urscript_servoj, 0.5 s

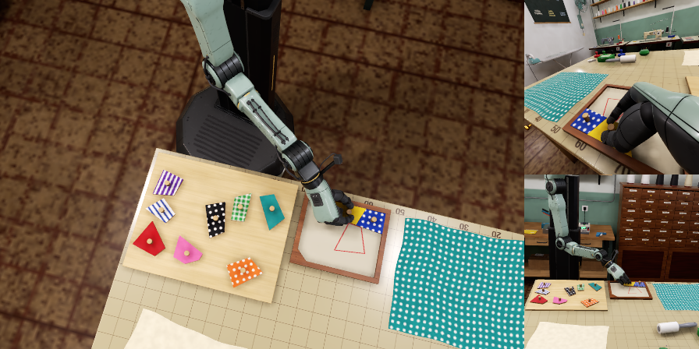R joints -65 5 89 1 -39 57, 300 586 36, -28 64 -72, 92 40 0, 7, tips 20 35 148, 21 70 150, 8 52 84, -13 49 75. Torso joints 767. Camera 655 457 1411, -24 -11 -96, -45 90 1
servoj([-1.1340, 0.0894, 1.5552, 0.0248, -0.6868, 0.9869])
rq_move(239)
set_thumb([0.020, 0.035, 0.148])
set_index([0.021, 0.070, 0.150])
set_middle([0.008, 0.052, 0.084])
set_ring([-0.013, 0.049, 0.075])
set_torso([0.767])

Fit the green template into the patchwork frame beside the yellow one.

servoj([-1.0937, 0.0663, 1.6918, 0.0801, -0.8081, 0.9120])
rq_move(214)
set_thumb([0.019, 0.030, 0.148])
set_index([0.020, 0.082, 0.150])
set_middle([0.008, 0.052, 0.089])
set_ring([-0.013, 0.048, 0.079])
